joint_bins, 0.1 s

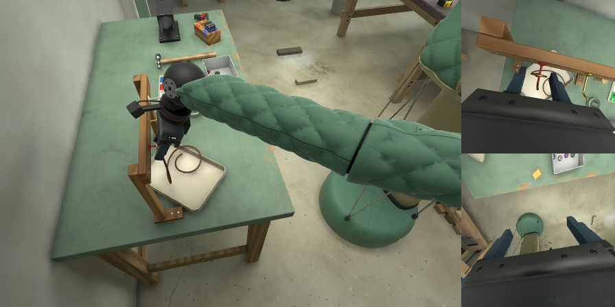R joints 120 63 -99 121 -69 98 -121, 612 -310 1322, 0 0 -100, 0 -100 0, 110. L joints 89 19 -96 69 -111 65 -127, 1051 21 1056, 47 -3 -88, -6 -100 1, 47. Torso joints 766. Camera 963 447 1568, -13 -57 -81, -97 25 -2

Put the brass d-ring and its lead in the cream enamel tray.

128 128 128 128 128 128 128 255 128 128 128 128 128 128 128 109 128
